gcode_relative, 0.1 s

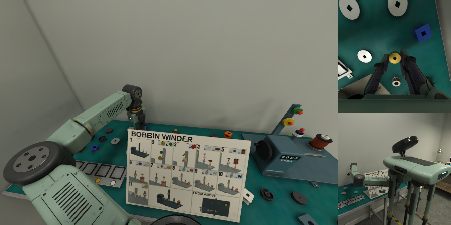R 699 249 76, 1 0 -100, 87 -49 1, 28. Base. Camera 243 12 554, 80 11 -58, 14 -99 0

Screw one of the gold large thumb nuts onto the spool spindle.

G91 G1 X-2.4 Y-17.0 Z14.8 A-0.4 B-0.1 C-2.0 S18.4
